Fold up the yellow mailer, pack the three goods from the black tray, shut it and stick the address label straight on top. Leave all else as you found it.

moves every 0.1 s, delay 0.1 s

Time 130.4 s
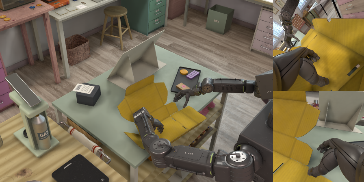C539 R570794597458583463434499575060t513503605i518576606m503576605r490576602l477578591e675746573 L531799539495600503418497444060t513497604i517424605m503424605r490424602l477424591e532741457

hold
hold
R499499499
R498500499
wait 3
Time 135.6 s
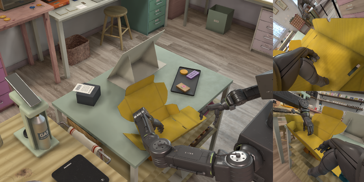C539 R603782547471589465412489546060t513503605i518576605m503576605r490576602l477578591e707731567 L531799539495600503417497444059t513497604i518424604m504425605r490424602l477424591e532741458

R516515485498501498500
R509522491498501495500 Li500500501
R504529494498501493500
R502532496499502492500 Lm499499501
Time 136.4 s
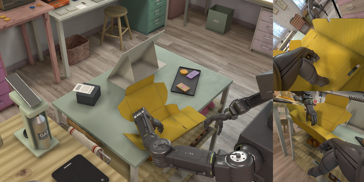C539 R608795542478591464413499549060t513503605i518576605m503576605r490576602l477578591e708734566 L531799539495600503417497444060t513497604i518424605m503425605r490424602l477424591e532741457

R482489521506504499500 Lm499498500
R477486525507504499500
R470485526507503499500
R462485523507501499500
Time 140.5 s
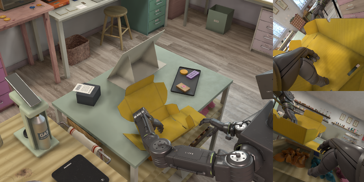C539 R601804550438577516449445566060t513503605i518576605m503576605r490576602l477578591e705758557 L531799539495600503418497443060t513497604i518424605m503424605r490424602l477424591e532741457

R485529508500506509500
R483524513499504507500
R482517517498501505500 Lm501500500
R488502517497497502500
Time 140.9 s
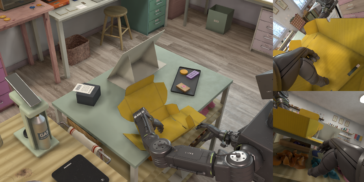C539 R596814553431569521460439569060t513503605i518576605m503576605r490576602l477578591e700768551 L531799539495600503418497443060t513497604i518424605m503424605r490424602l477424591e532741457

R496485514496493498500e503479518
R501472509496490496500 Li501502501m500500501
R502465505496488495500
R498462500495487494500
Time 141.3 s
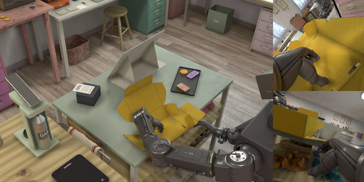C539 R594812557429569515457441569059t513503605i518575606m503576605r490576602l477578591e700765555 L531799539495600503418497443060t513497604i518424605m504424605r490424602l477424591e532741457

R494461497495486493500
R489462494494485491500i500503499
R485464492493484489500
R481468490492482488500i500504499
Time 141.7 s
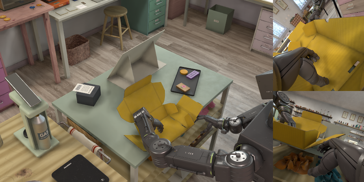C539 R593801557433574502444448565058t513503605i518573606m503576605r490576602l477578591e702755561 L531799539495600503418497443060t513497604i517424605m503424605r490424602l477424591e532741457

R479472489492481487500
R483479491493484490500i500503500
Ri501503500
R503497499498497499500i502504500
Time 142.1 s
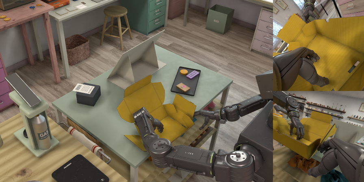C539 R588793554445582484427462557059t513503605i516575605m503576605r490576602l477578591e699746567 L531799539495600503418497443060t513497604i517424605m503425605r490424602l477424591e532741457

R515506504500502503500 Li502503501
R523513507501504505500
R524516506501505505500
R522512500501504504500i501499501
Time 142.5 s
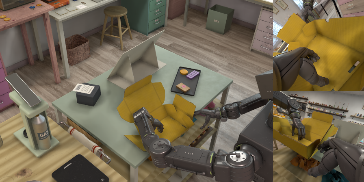C539 R590793554444581482427462556061t513503605i517579605m503576605r490576602l477578591e701745566 L531799539495600503418498443060t513497604i518424605m503424605r490424602l477424591e532741457

R520504492502503501500i501498501
R522495481504503497500 Lm500499500
R524489474507503493500i501498500
R522487472508502490500i500499500
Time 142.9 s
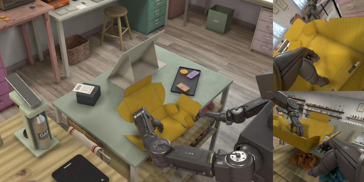C539 R597795553442580486430459559060t513503605i519577606m503576605r490576602l477578591e707744563 L531799539495600503418498443060t513497604i518424606m504424605r490424602l477424591e532741457

R518488476508502490500i499499500
R511492484505501492500
R506496491
hold
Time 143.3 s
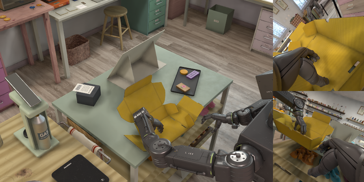C539 R603792546450586494428462557060t513503605i518576606m503576605r490576602l477578591e709741563 L531799539495600503418498443060t513497604i518424606m504424605r490424602l477424591e532741457

hold
hold
hold
R498512509497497497500t499493500i500507500m500507500r500507500l500505498 L500495498t500494500i500505500m500505500r500506500l500506500e497490501
R497525519493494493500t499487499i500509500m500512500r500511500l500509496 L499479497499500503500t500488500i500510500m500511500r500512500l500511500
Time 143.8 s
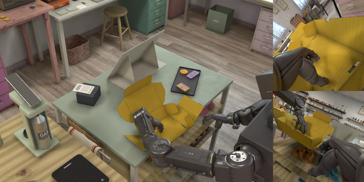C539 R604791545451587494427463557060t513503605i518576606m503576605r490576602l477578591e709741563 L531799539495600503418498443060t513497604i518424606m504424605r490424602l477424591e532741457

R496540531489492489500t500487498i500512498m500513500r500513500l500509495 L496459497504496506500t500488500i500511500m500512500r500512500l500511500
R497547538486491487500m500508500 L491442495511493509500t500496500i500509500m500505500r500505500l499504500
R497546544485493488500e481498511 L480436491515491511500t500497500m500504500r500503500l500502500
R497538548486498492500 L468440488515491510500i500502500r500502500
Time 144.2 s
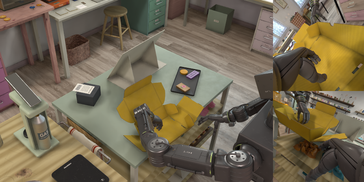C539 R603802552461590482420476554081t513490603i518587605m503589605r489589602l477585587e707740564 L530790539490599506420495441039t513486604i518435606m504435605r490435602l477435592e528735453

R500516547490506500500 L455454487509495505500t501488498i500505499m500505499l500501500
R505494542496515507500 L448472487501499500500t499500500i500501500m500501500
R512471533501521514500 L455495489495504495500t500501500
R517457524506524518500 L469514492492506493500
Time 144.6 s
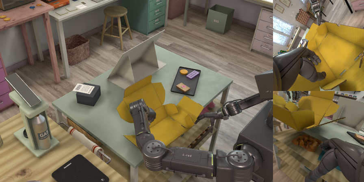C539 R603810566463589472420486559081t513489603i518589604m503590605r489590602l477585587e704739566 L518775536482597516424497435029t513480604i518439605m504438605r490437602l477435592e524729444

R518449517508523520500 L484529495493505494500t500501500i500499500
R515449511509520520500 L494535497
R509459505507514516500 L498528498
R505473501504508511500
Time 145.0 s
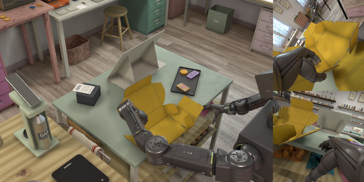C539 R608797574443582489441469574081t513489603i518589604m503590605r489590602l477585587e713734562 L510780534489599510421497439034t513484604i518438606m504437605r490437602l477435592e527731452

hold
hold
hold
hold
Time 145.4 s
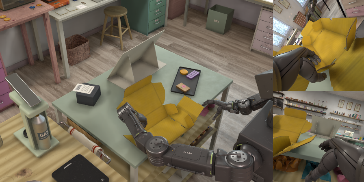C539 R609790575436576496449461577081t513489603i518589604m503590605r489590602l477586587e715730561 L510785534489599509421497439034t513484604i518437605m504437605r490437602l477435592e528733453

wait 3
L501499498
R501499498 L501499497
hold
hold
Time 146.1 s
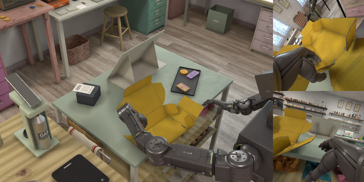C539 R609790575435576496449461577081t513489603i518589604m503590605r489590602l477586587e715730561 L510785534489599509421497439034t513484604i518437605m504437605r490437602l477435592e528733453

hold
L500500498
hold
Ri500501500
Rt500496499i500506498m500503499r500501499
Rt499489494i500513493m500510494r500506497l499504497
Rt499484490i500519488m500516490r500512493l499509494
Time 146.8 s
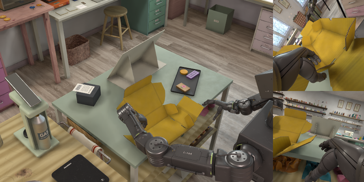C539 R609790575435576496449461577081t513487602i518593603m503591605r489590602l477587586e715730561 L510785534489599509421497439034t513484604i518437605m504437605r490437602l477435592e527734452

Rt499484488i500515488m500517488r500514491l498515487
Rr500514489l498516485
Rm500507494
Rr500507494
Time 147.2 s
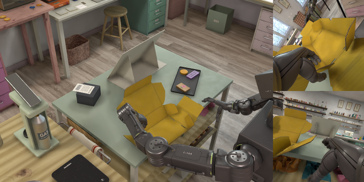C539 R609790575435576496449461577081t512470591i518609591m503609593r489606591l475601575e715730561 L510785534489599509421497439034t513484604i518437605m504437605r490437602l477435592e527734452

Rt500499499l499503496
R497502497499501501500t501500499r500502499 L501499499t500496500i500505500m500505500r500504500l500505500
R486508493497502502500t501500499 L503499501499498499500r500505500
R476514489495503504500e487541499 L505499502498496498500t500496500i500506500m500506500l500505500
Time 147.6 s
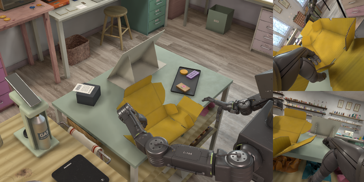C539 R609790574435576496450461577081t512469589i518610590m503611591r489611587l475604571e715731561 L510785534489599509421497439030t513482604i518440606m504439606r490439602l477438592e527734452

R468517488494503505500 L506499503498495498500t500496500i500506500m500506500r500505500l500505500e501497503
R469516489494502505500 L506499504498494498500i500506500m500505500r500505500l500505500e501497503
R478510492 L506499504498494498500t500497500i500506500m500506500r500505500l500505500e501496504
L506498504498494498500t500496500i500506500m500506500r500505500l500505500
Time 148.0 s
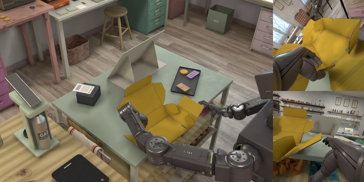C539 R600795571431572493454464581081t513469589i518610590m503611591r489611588l474604571e711743561 L511785535490599506424497435019t513478604i518447606m504446606r490445602l477444592e528733453

L506498504498494498500t500496500i500506500m500506500r500505500l500505500
L507498504498494498500t500496500i500506500m500506500r500505500l500505500
L507499504498494498500t500496500i500507500m500506500r500505500l500505500
R499498498 L506499504498494498500t500496500m500506499r500505500l500505500
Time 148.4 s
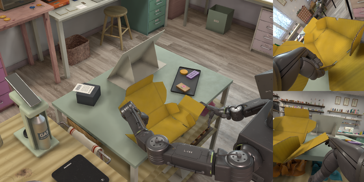C539 R598796571431572493454464581081t513469589i518610590m503611591r489611588l474604571e709747561 L513784537492600503428497430008t513474604i518454606m504453606r490451602l477450592e528732454

R497493496501500499500 L506499504498494498500t500495500i500504499r500505500l500505500
R494487493501500498500 L506499503498495498500t500497499i500503499m500501499r500506500l500505500
R490480489502500497500 L505499502499495498500t501485495i499508497m500504498r500508500l500507500
R486474484503499496500 L504500501t503474488i498514494m500507496r500504498
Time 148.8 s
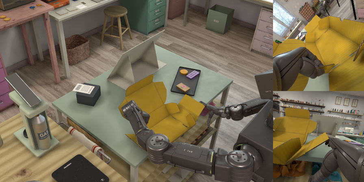C539 R597794570431572493454464581081t513469589i518610590m503611591r489611588l474604571e708747561 L515784538494600500433496426002t513472605i518459605m504457605r490456603l477456592e528732455

R481471479504497496500 L502500500t504469483i498517491m501509495r501506497
R478470474504494496500 Lt503471484i498518490r501506497
R474471471505491497500 Lt503470485i497519490m501509496r501504498
R472475468505489498500 Lt503472485i497521489m499510496r501504498
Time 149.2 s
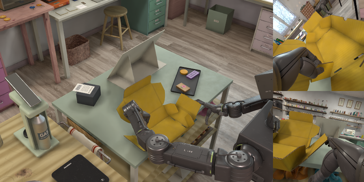C539 R591785564435575494450463578081t513469589i518610590m503611591r489611588l474604571e705748563 L516784539495600500434497425000t514468603i518458605m506458604r489459602l477460592e528732455

R469481466505488499500 L502499498
R470488467505489499500 L504500497501500502500t502471485m498509495
R476493473504491499500 L507502493502500503500
R484496481 L511505490504500505500
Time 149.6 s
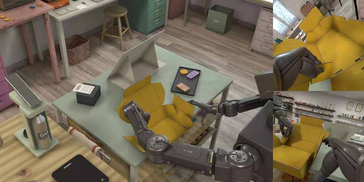C539 R581780554437577490440460570081t513469589i517610590m503611591r489611588l474604571e696753565 L516785538494600500434497425000t514469604i518459605m502460605r490460601l477460592e528732454

L513507487505500506500m501507496r500501499
L514509486505500506500
L513511487505500506500
L512513488505501505500
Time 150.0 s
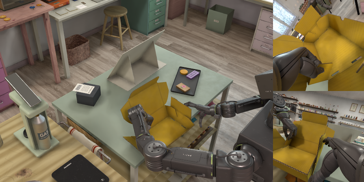C539 R579779551438578489438460567081t513469589i517610590m503611591r489611588l474604571e692756565 L519786535488599505435496424000t514469604i518459605m502461604r490461600l477460592e525733447

Ri501500500 L511514489505501505500t502470484i497521488r500499501
L508514491504501504500m502505497r500501500e498505486
L505513493e499503492
Ri502501500 L503510496
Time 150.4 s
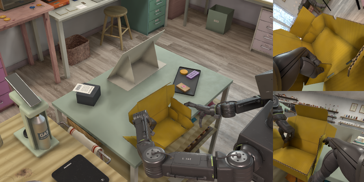C539 R578779551438578489438460567081t513469589i517610590m503611591r489611588l474604571e692756565 L522790532482598511434496425000t514469604i518458605m503461603r490461601l477460592e524734440

Lm501504499
hold
Ri501500499 L500503499
hold
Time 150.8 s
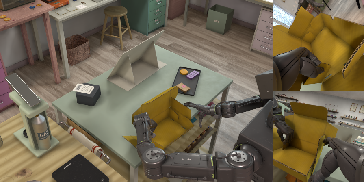C539 R578779551438578489438460567081t513469589i518610590m503611591r489611588l474604571e692756565 L523791532481598512434496425000t514468604i518458605m504460604r490462601l477460592e523734439

hold
hold
R494499496502506501500t500504504i500496504m500495504r500495504l502496505e488511498 L500504499t501471485i497523488r500501500
R488499493502512502500t500509508i500490508m500490508r500489508l502491509e476524493
R484498490503516503500t500511509i500489509m500488509r500487509l502489510e467533489 L500505499
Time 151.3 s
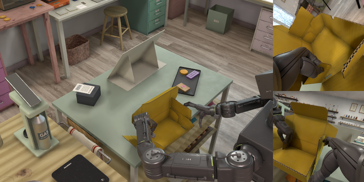C539 R578779551438578490439459568081t513470589i518609590m503610591r489611588l475603572e691756565 L523791532481598512434496425000t514468604i518458606m505460604r490462601l477460592e523734439

R483498491504516503500t500509507i500488509m500488509r500488508l501489509e466533486 Lr501502499
R487499494506512504500i500487508m500488507r500489507l500495504
R491501497508507504500t500503502i501490506m500494503r500496503l499498502
R494502500510503505500t500504502i501491504m500495502r500495503
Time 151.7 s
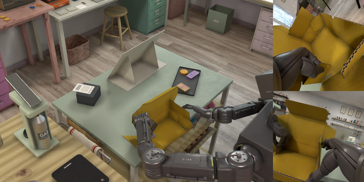C539 R573779549434575503452454575081t513481599i517599599m503596602r489596599l477589585e682765562 L523791532481598512434496425000t514469604i518458605m505460604r490463601l477460592e523735439

R495503501510500505500t500507503i501493503
R495504502511499505500t499509504
R495503501511499505500t499504501i501494503m500499500r500495501l500497502 Lt500471485m499503499r500501499
R496502501511499505500t500505501i501491504m500496501r500494500l500496503
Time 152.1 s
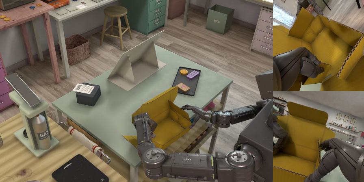C539 R572779550431571513456445571081t513485601i517593602m503591604r489591602l476589585e681769559 L523791532481598512434496425000t514469604i518459605m505461604r491463600l477460592e523735439

R496503500511498504500t500506501m500495501r500493500l500495503
R494506497510494501500t499504501m500497501
R491509493509489496500t499504501i501494502m500497501r500497500l501497501
R490513491508485493500i501494502
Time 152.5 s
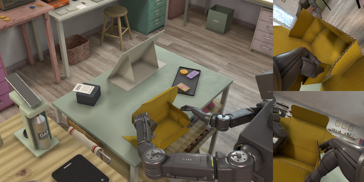C539 R570779550428566519457435563081t514489602i517589604m503587605r490584602l476584588e681770558 L523791532481598512434496425000t514469604i518458605m503460605r491463600l477460592e523735439

R491515492506484490500
R494512495502484485500r500499500e495477519
R498506498499486480500t499502501m500499500e491468525 L500504499
R501501500496486475500l500500501
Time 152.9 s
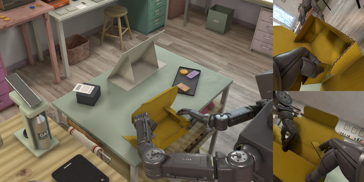C539 R568784548432572512442436551081t513491602i516587605m503585606r490582602l477582588e681767561 L523791532481598512434497425000t514469604i518458605m503460605r491463600l477460592e523735439

R503497500494486472500r500499500
R503495501494486471500t499500500l500499501
R503495502495485472500t500498500i500503499m500504500r500509500l499507496
R503498505499481479500t500496500i500507498m501505500r500507500
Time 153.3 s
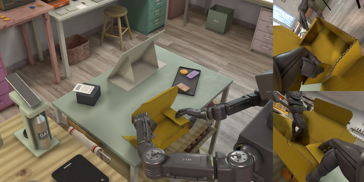C539 R569784548453588500421457544080t512492603i518584606m503586605r490581602l477582589e677755569 L523791532481598512434496425000t514469604i518458605m503460605r490462600l477460592e523735439

R504501507504477486500m501505500r500506500l500505497
R504504510507473492500i500504499m501503500r500503500l500503498
R504506511509471495500m501501500 Lt499471485i497523487r500501500
R503506512509471497500m501499500
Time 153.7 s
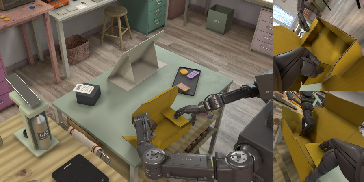C539 R571784549471595494407473523081t512488603i518590604m503593605r490589602l477586587e675744574 L523791532481598512434497425000t514469604i518458605m503460605r490462600l477460592e523735439

R502505512509473498500m501498500
R501504509506481498500m501497500
Rm501496500
Rm501496501r500500499
